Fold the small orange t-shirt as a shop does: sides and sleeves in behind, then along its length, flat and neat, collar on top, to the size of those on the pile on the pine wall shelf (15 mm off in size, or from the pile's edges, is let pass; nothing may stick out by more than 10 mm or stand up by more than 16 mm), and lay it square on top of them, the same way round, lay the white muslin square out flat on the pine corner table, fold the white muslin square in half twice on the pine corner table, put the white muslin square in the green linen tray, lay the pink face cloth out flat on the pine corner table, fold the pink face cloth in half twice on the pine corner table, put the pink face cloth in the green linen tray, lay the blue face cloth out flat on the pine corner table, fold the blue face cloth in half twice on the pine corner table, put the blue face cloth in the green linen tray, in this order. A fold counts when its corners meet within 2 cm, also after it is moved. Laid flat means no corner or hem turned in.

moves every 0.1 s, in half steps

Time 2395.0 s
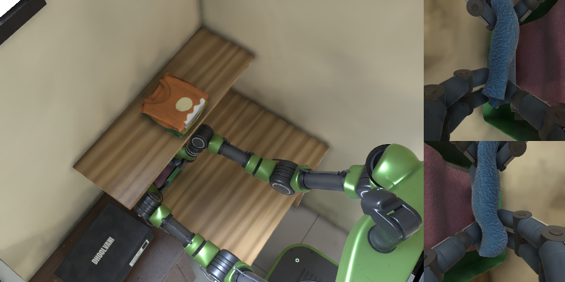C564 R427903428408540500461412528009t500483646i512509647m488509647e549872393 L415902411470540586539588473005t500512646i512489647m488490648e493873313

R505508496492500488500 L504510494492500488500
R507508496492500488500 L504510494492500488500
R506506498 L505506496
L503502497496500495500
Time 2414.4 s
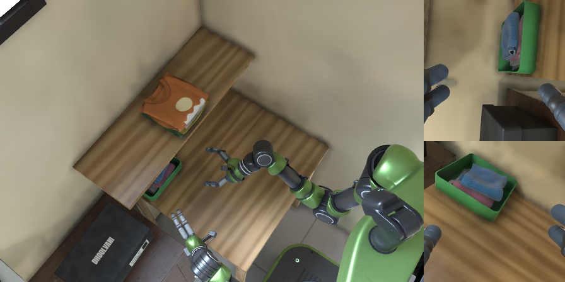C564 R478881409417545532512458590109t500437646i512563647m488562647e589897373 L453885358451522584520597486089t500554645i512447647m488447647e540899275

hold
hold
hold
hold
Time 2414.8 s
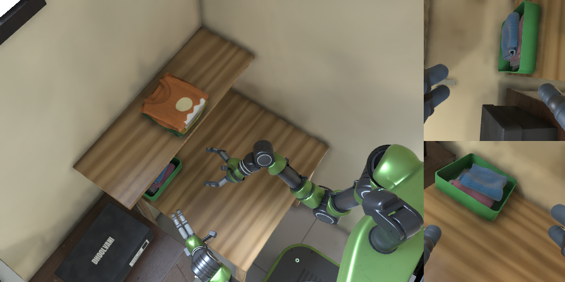C564 R478881409417545532512458590109t500437646i512563647m488562647e590897373 L453885358451522584520597486089t500554645i512447647m488447647e540899275

done
